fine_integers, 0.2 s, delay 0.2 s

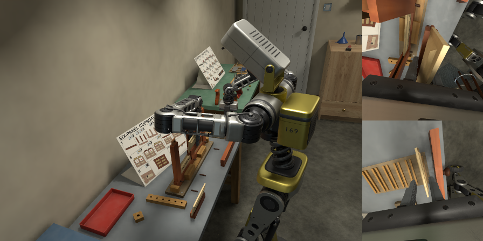R 416 -366 121, 0 -3 -100, -98 -21 0, 29. L 367 109 233, -3 17 -98, -98 -20 0, 21. Base. Camera -253 991 947, 54 -69 -48, -81 -57 -9
41606,-36633,12097,24296,-19612,321,2891,36666,10947,23265,-23454,19070,2033,2128,0,0,0

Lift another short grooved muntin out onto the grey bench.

41594,-36640,12057,24293,-19611,317,2891,33488,10374,13594,-23457,19094,2004,48,-13,-1,0
